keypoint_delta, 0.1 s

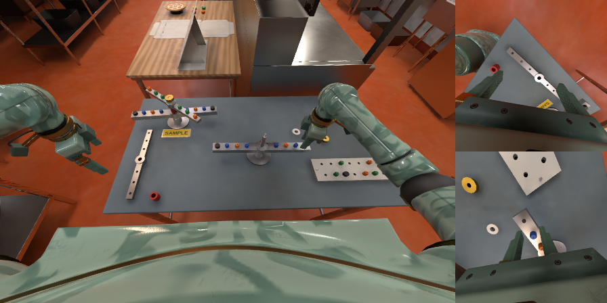R 298 504 345, 0 100 1, -33 1 -95, 34. L -402 431 241, 2 100 0, -52 1 85, 110. Base. Camera 617, 0 86 51, 100 0 0

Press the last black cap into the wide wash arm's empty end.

R547504476499500500499500499 L501499500499500499499501499 B500500500
